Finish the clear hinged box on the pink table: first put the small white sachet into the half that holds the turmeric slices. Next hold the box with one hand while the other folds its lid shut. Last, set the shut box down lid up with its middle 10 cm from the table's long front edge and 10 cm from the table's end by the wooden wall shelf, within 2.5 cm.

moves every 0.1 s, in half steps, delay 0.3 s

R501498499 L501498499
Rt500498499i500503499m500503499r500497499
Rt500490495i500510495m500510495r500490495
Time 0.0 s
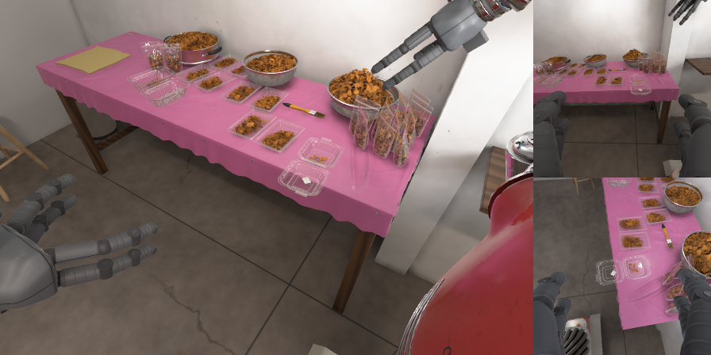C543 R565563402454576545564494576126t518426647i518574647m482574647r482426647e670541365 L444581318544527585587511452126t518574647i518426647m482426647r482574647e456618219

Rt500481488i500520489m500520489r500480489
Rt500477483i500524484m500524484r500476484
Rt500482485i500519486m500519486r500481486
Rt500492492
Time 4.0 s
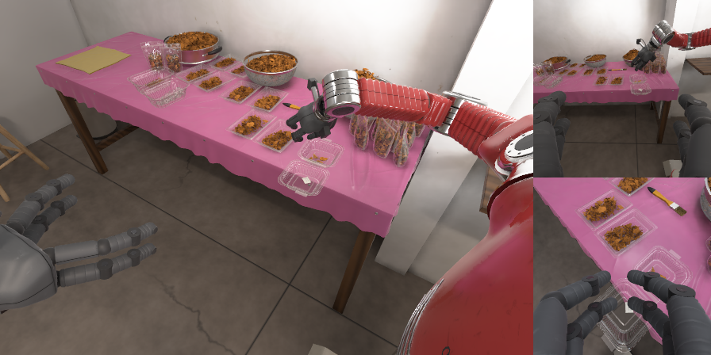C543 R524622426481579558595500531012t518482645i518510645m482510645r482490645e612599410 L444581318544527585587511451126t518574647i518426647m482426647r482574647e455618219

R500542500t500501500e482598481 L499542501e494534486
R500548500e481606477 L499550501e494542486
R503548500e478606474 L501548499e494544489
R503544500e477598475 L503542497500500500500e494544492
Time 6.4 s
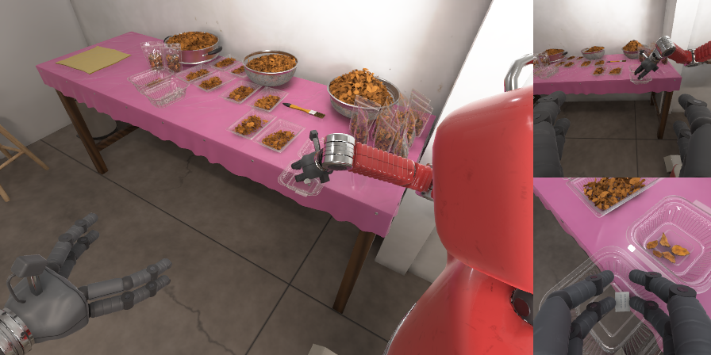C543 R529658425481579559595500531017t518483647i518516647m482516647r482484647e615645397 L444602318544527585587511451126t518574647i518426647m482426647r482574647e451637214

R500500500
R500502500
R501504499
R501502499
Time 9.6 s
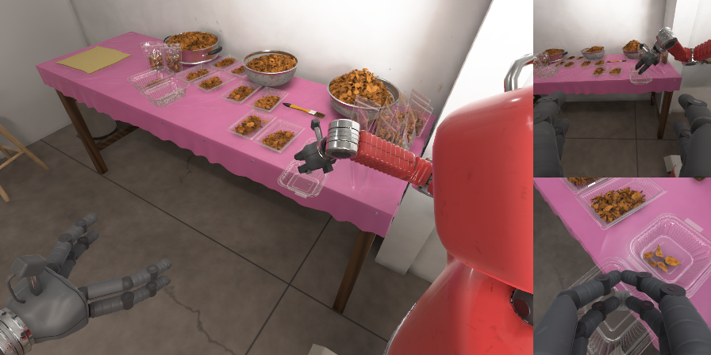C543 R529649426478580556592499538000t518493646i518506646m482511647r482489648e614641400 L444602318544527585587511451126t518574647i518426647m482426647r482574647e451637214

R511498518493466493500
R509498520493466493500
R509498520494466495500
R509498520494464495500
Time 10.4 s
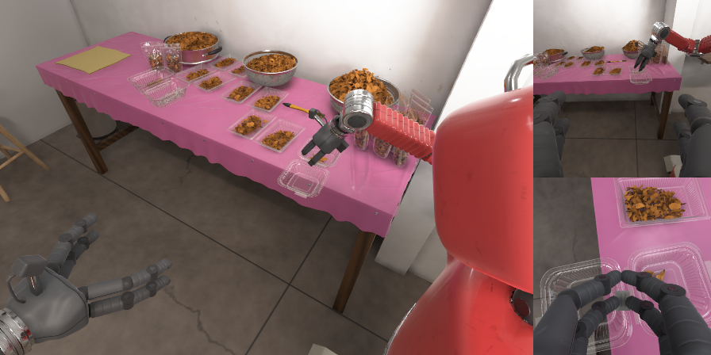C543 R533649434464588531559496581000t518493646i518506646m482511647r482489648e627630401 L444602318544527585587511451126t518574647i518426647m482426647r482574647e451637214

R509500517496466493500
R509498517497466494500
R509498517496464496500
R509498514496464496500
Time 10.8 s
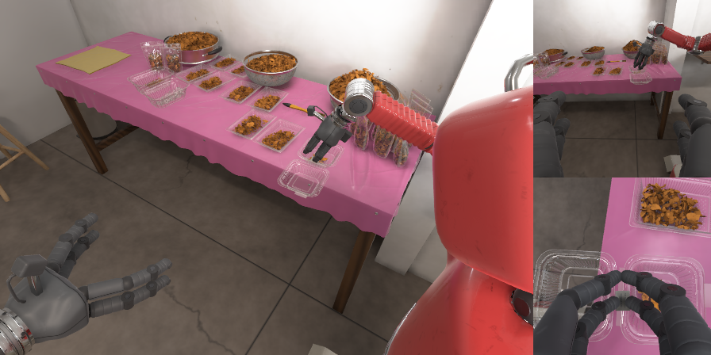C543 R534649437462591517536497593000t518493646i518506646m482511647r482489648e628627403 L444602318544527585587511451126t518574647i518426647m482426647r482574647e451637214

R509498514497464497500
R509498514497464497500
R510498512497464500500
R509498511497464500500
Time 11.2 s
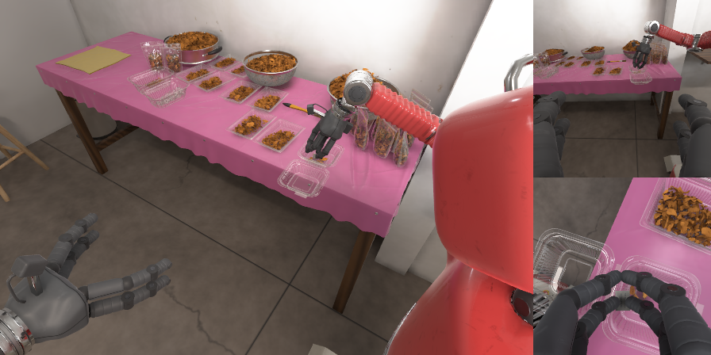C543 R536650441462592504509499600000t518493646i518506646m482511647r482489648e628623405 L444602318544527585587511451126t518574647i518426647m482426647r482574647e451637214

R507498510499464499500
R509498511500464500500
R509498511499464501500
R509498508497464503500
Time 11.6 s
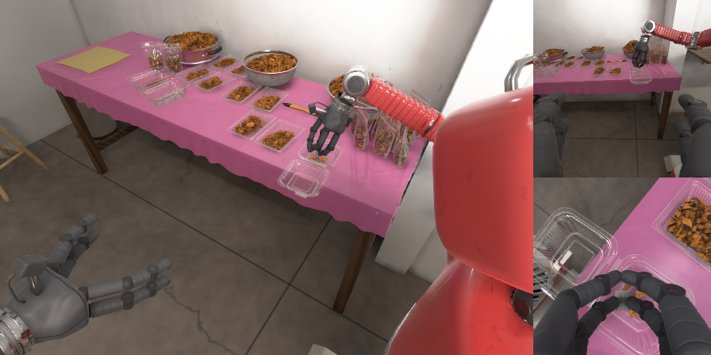C543 R538650443464593492481501598000t518493646i518506646m482511647r482489648e626620407 L444602318544527585587511452126t518574647i518426647m482426647r482574647e451637214

R509496508497464503500
R509498508499464501500
R509496508500464503500
R507498507499464504500
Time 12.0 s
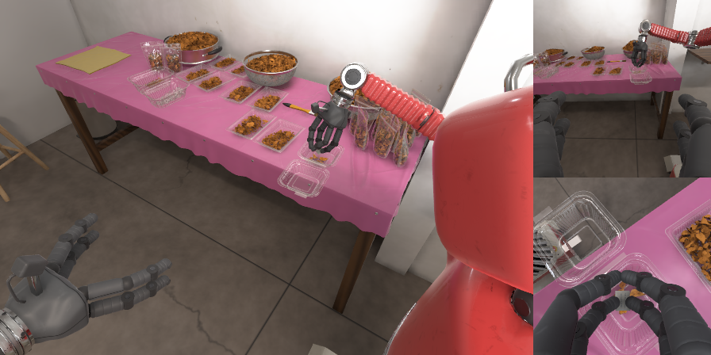C543 R540650445466592480455502589000t518493646i518506646m482511647r482489648e622619409 L444602318544527585587511452126t518574647i518426647m482426647r482574647e451637214

R507498507497466503500e479490511
R507498507499466501500e483480512
R509496508500464503500e482478513
R507496507499466504500e481482512
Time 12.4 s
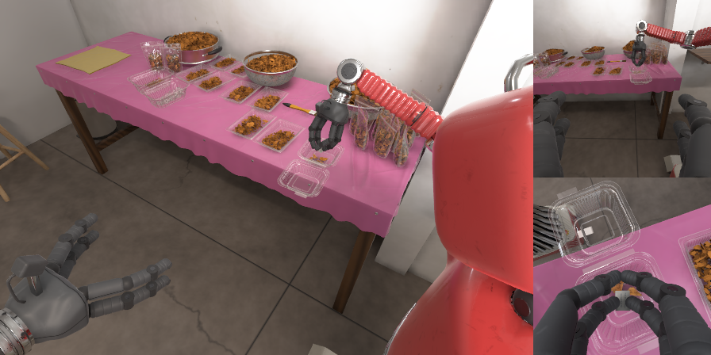C543 R541650446470591470432502574000t518493646i518506646m482511647r482489648e617618411 L444602319544527585587511452126t518574647i518426647m482426647r482574647e451637214

R507496507500470503500e483484509
R507498504501478501500e488486507
R504498501500490500500e494492503
hold
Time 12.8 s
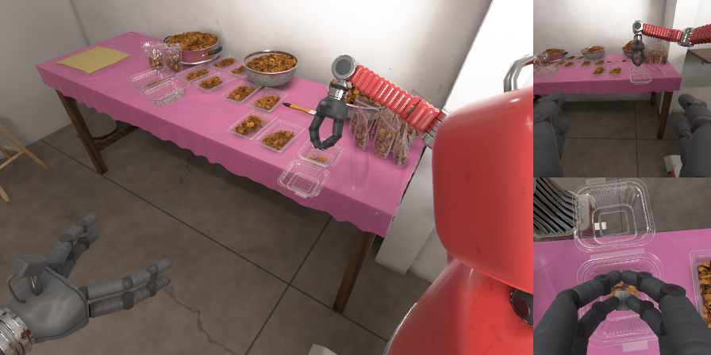C543 R543650448477590463416501554000t518493646i518506646m482511647r482489648e613614413 L444602319544527585587511452126t518574647i518426647m482426647r482574647e451637214

R500498500500500500500
hold
hold
R501506499
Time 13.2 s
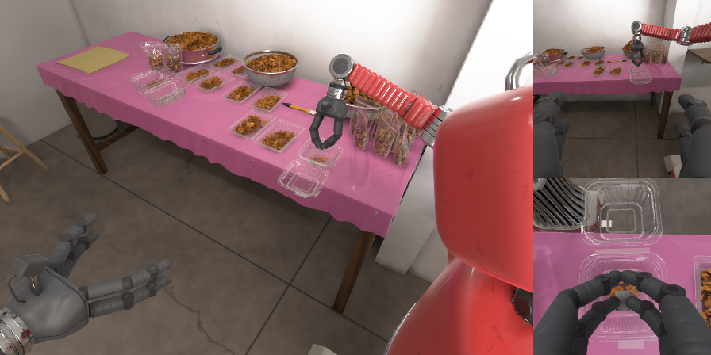C543 R543650448479590462413501550000t518493646i518506646m482511647r482489648e613613414 L444602319544527585587511451126t518574647i518426647m482426647r482574647e451637214

R500516497
R500526497501500501500
R498532496
R500528497
R500520497499498501500
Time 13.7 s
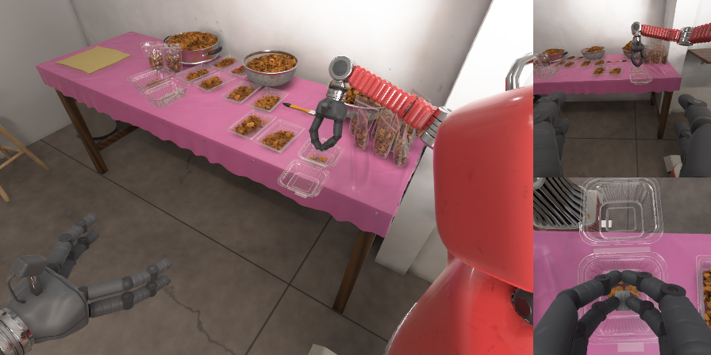C543 R543653448479590462413501550000t518493646i518506646m482511647r482489648e613614413 L444602319544527585587511451126t518574647i518426647m482426647r482574647e451637214

R500508497
R501502499501500501500
R501498499
hold
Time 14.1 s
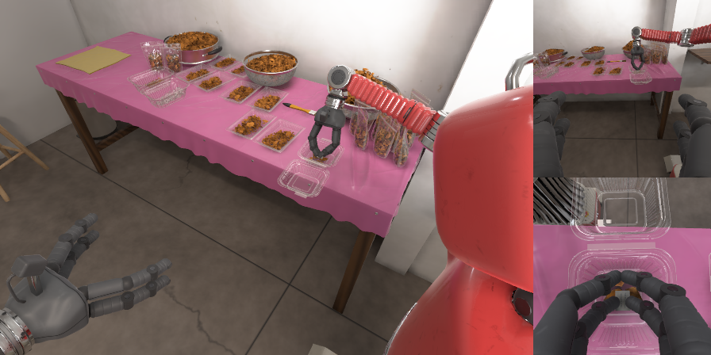C543 R543659447478590461413500549000t518493646i518506646m482511647r482489648e613616413 L444602319544527585587511451126t518574647i518426647m482426647r482574647e451637214

hold
R501492499t500502499
R501488499t500495501i500504501m500500499r500500499
Rt500480502i500520502m500515500r500484500
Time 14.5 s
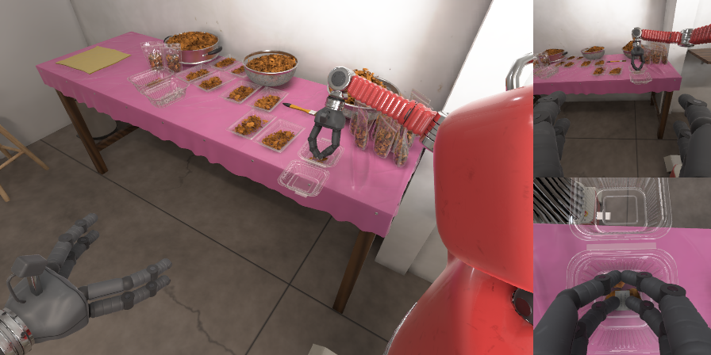C543 R543659447478590462413499549000t518493646i518506646m482511647r482489648e614615413 L444602319544527585587511451126t518574647i518426647m482426647r482574647e451637214

Rt500470501i500532501m500527500r500473500
Rt500475500i500528500m500526500r500474500
Rt500486499r500484499
Rt500495499
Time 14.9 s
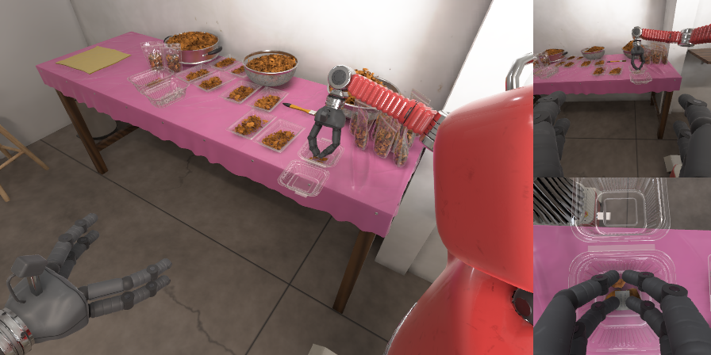C543 R543658447478590462413499549021t518480648i518517647m482519647r482482648e614615413 L444602318544527585587511451126t518574647i518426647m482426647r482574647e451637214

Rr500495499
Rm500504499r500495499
Rm500504500r500494500
Rm500505500r500494500
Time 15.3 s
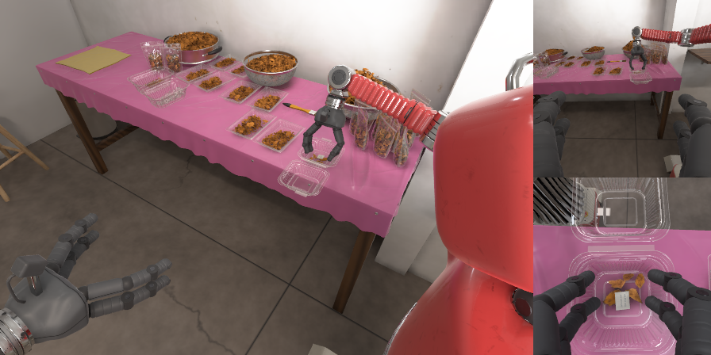C543 R543658447478590462413499549063t518460647i518539647m482537647r482464647e614615413 L444602318544527585587511451126t518574647i518426647m482426647r482574647e451637214

hold
R504500498499508499500r500495500
R507500496497516500500m500504500
R512502493499526501500
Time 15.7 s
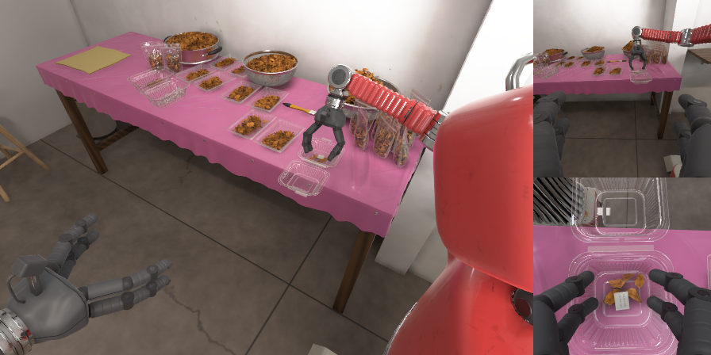C543 R543657447478590462413499549063t518460647i518540647m482539647r482461647e614615413 L444602318544527585587511451126t518574647i518426647m482426647r482574647e451637214

R514502491499534501500
R515502490499536501500
R515502490497536503500m500504500e558436488
R514502488497536503500e555398488
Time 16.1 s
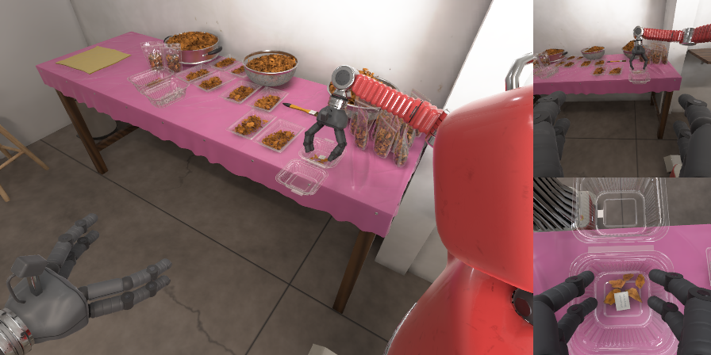C543 R544657447473590465421500561063t518460647i518540647m482540647r482460646e622611411 L444602318544527585587511451126t518574647i518426647m482426647r482574647e451637214

R511502485497536503500r500495500e538364492
R511502480497536503500e517356488
R512502478497536503500e508378483
R515502475499538504500
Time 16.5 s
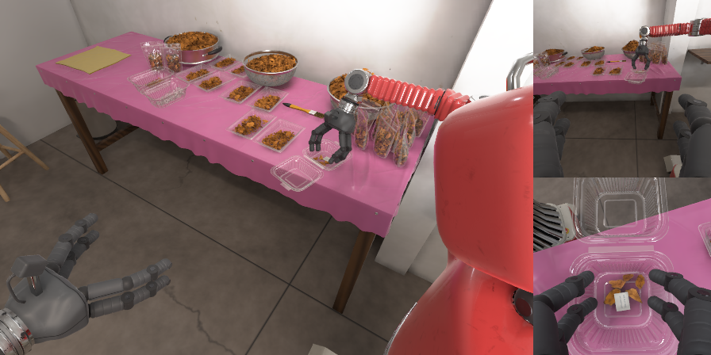C543 R547657445463589473440500580063t518460647i518540647m482540647r482460646e632590409 L444602318544527585587511451126t518574647i518426647m482426647r482574647e451637214

R513502471499538504500
R514504467497538503500
R512504464500536503500
R510504460500536503500
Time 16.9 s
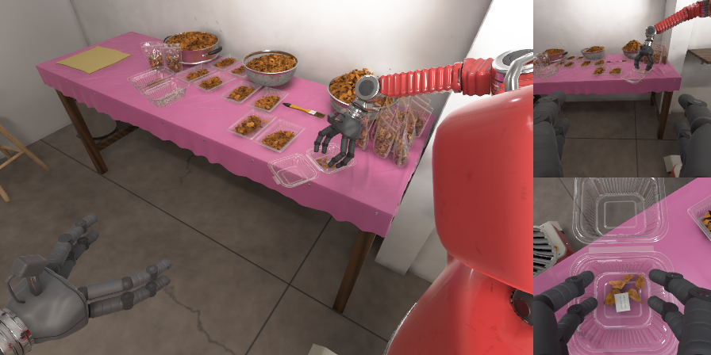C543 R549657440456588484464500593063t518460647i518540647m482540647r482460646e634568405 L444602318544527585587511451126t518574647i518426647m482426647r482574647e451637214

R510504457499536504500
R511502456499538504500
R511502453499536504500
R511502453500536503500
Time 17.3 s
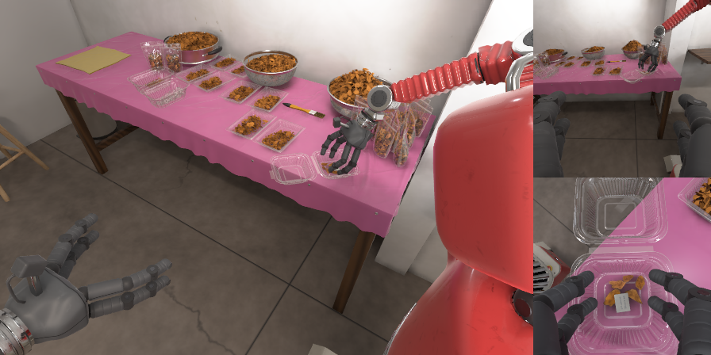C543 R551657433452587496491499600063t518460647i518540647m482540646r482461646e635555399 L444602318544527585587511451126t518574647i518426647m482426647r482574647e451637214

R511502456500536503500r500494501
R507502463500530503500
R506504473500524503500
R504504484500514503500
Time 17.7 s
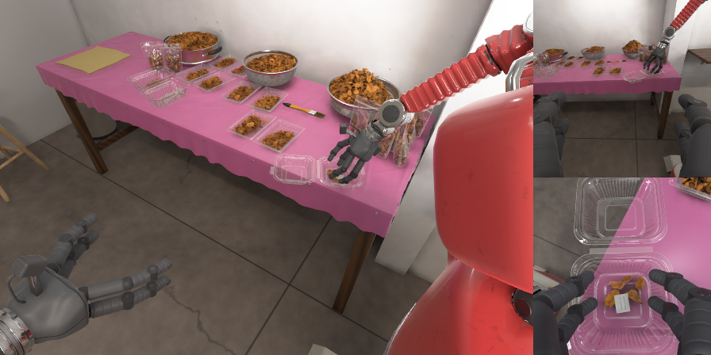C543 R553657424451586509518500598063t518460647i518540647m482540647r482461646e626540394 L444602318544527585587511451126t518574647i518426647m482426647r482574647e451637214

hold
R501504496
hold
Rr500494500
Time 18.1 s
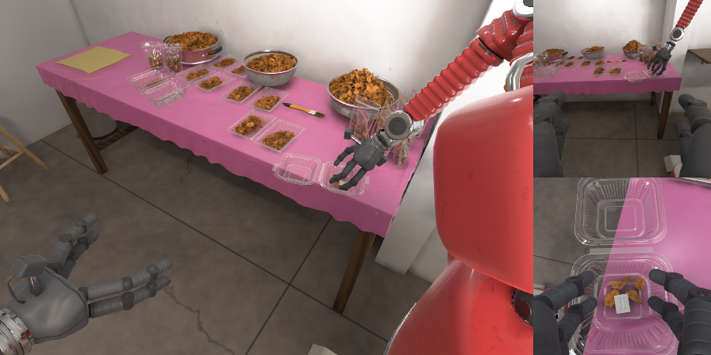C543 R554657420451586517532500595063t518460647i518540647m482540647r482460647e620535393 L444602318544527585587511451126t518574647i518426647m482426647r482574647e451637214

hold
Rr500494499
Rm500503501
hold
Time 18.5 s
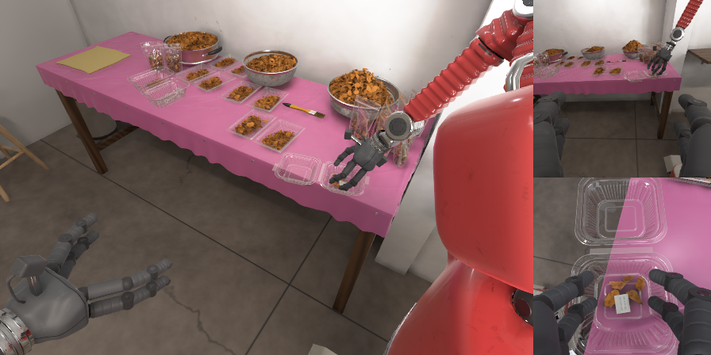C543 R554657420451586517532500595063t518460647i518540647m482540646r482460647e620535393 L444602318544527585587511451126t518574647i518426647m482426647r482574647e451637214

hold
hold
hold
hold
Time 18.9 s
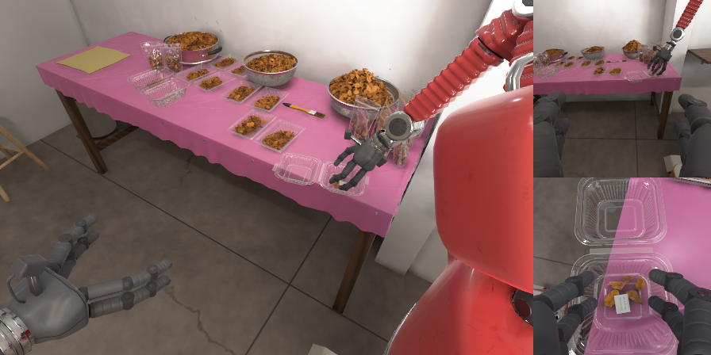C543 R554657420451586517532500595063t518460647i518540647m482540647r482461646e619535393 L444602318544527585587511451126t518574647i518426647m482426647r482574647e451637214

Rm500502500
Rr500493500
Rm500502499
hold
hold
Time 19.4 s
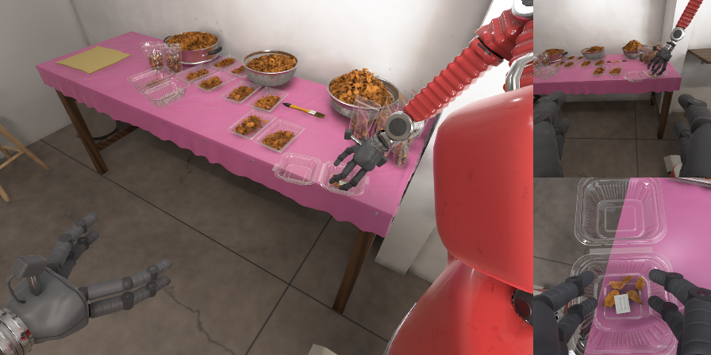C543 R554657420451586517532500595063t518460647i518540647m482540647r482461646e619535393 L444602318544527585587511451126t518574647i518426647m482426647r482574647e451637214

hold
hold
hold
hold
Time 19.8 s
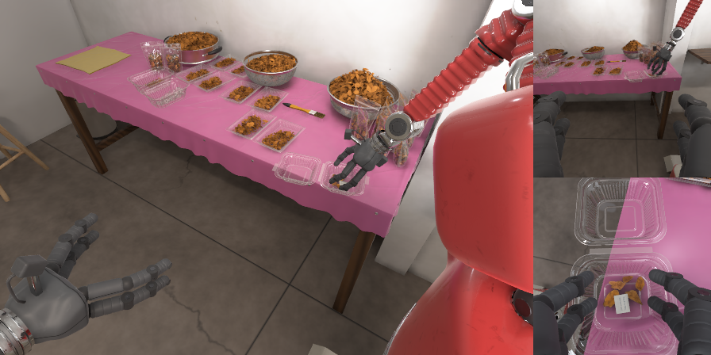C543 R554657420451586517532500595063t518460647i518540647m482540646r482460646e619535393 L444602318544527585587511451126t518574647i518426647m482426647r482574647e451637214

hold
hold
hold
hold
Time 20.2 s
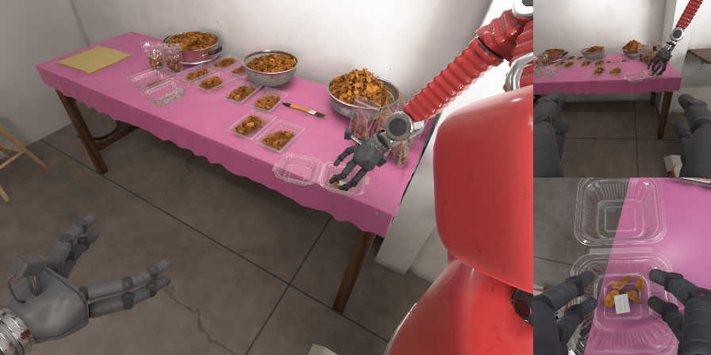C543 R554657420451586517532500595063t518460647i518540647m482540646r482460646e619535393 L444602318544527585587511451126t518574647i518426647m482426647r482574647e451637214

Rm500503501r500493501
hold
hold
R503490497t500499500i500501500m500504500r500492500 L513510518497498500500t500499500i500501500m500501500r500499500
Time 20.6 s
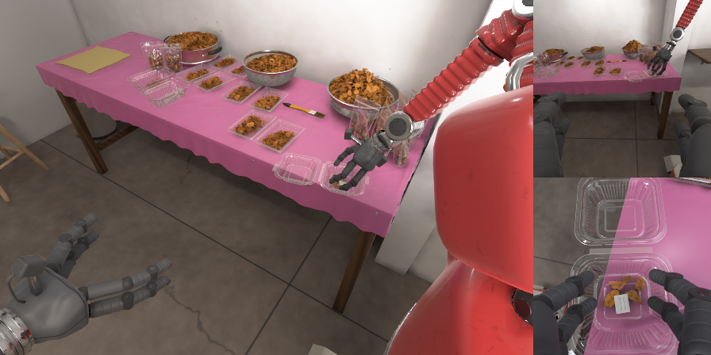C543 R554657420451586517532500595063t518460647i518540647m482540646r482460646e619535393 L444602318544527585587511451126t518574647i518426647m482426647r482574647e451637214

R503474497t500496500i500505500m500508500r500488499 L527522536497496500500t500495500i500505500m500505500r500495500
R501462499t500492500i500508500m500512500r500487499 L541534552494494500500i500505500m500505500r500495500
R504458496t500490500i500511499r500494499 L549544565494494500500t500496500i500505500m500505500r500495500
R511472497t500489500i500511500m500508500r500495500 L553546572494494500500t500497500i500504500m500504500r500496500
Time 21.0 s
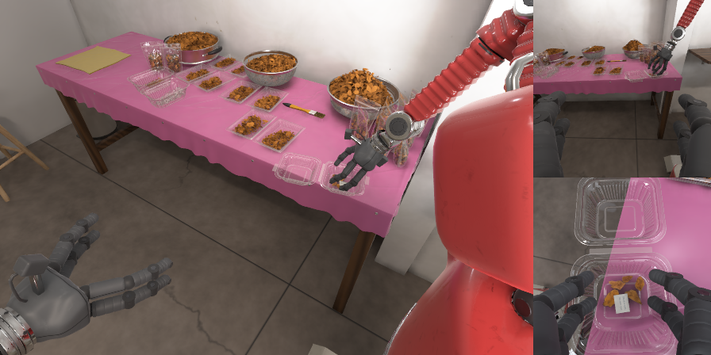C543 R554656420451586516532500595064t518459647i518540647m482542647r482455647e621533391 L446604321544528585587510452126t518573647i518427647m482427647r482573647e452639215

R518490495500500503500t500489500i500512500m500508499r500495500 L555548573493492499500t500497500i500505500m500504500r500496500
R520498494502500504500t500489500i500511500m500510499r500492500 L555548573492492500500t500497500i500504500m500504500r500496500
R520498494502500504500t500488500i500511500m500511500r500490500 L553546569493492502500t500497500i500504500m500504500r500496500
R520498494502500504500t500490500i500511500m500511500r500489500 L552546570494492500500t500497500i500504500m500504500r500496500
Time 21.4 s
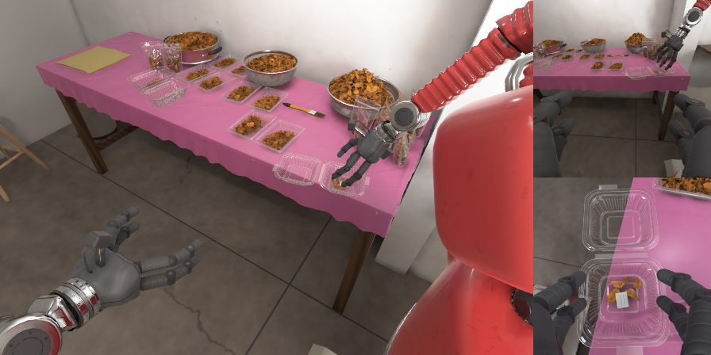C543 R556649419451585517532500595090t518447647i518552647m482553647r482445647e627531386 L456614336540532586589508456117t518567647i518434647m482434647r482566647e454643223

R521498492502500504500t500491500i500511500m500511500r500489500 L555548573493492499500t500497500i500504500m500504500r500496500
R521498492502500504500t500492500i500511499m500510499r500490499 L553548572492492500500t500497500i500504500m500504500r500496500e525524559
R520498494t500491498i500510497m500510497r500490497 L552548570493492502500t500497500i500504500m500504500r500496500e529524560
R521498495500500503500t500489495i500510495m500510495r500490495 L553548572494492500500t500497500i500504500m500504500r500496500e532522560
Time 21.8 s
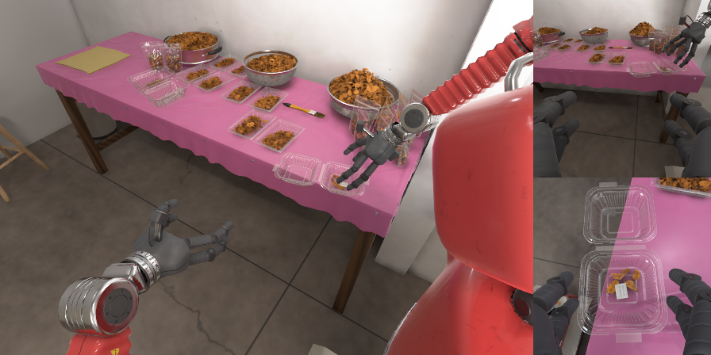C543 R560649418448583518532500595119t518432647i518567647m482567647r482432647e634534383 L467625352535537586592505460108t518563647i518439647m482439647r482561647e457647234

R521498495502500504500t500488493i500509494m500509494r500490494 L552546570494492500500t500496500i500504500m500504500r500496500e533518558
R521498492502500504500t500492495 L555548570492494500500t500496500i500504500m500504500r500496500e537516562
R520498494502500504500t500498498 L552546570492494500500t500496500i500504500m500504500r500496500
R520498494502500504500r500499499 L553546572494492500500t500497500i500504500m500504500r500496500
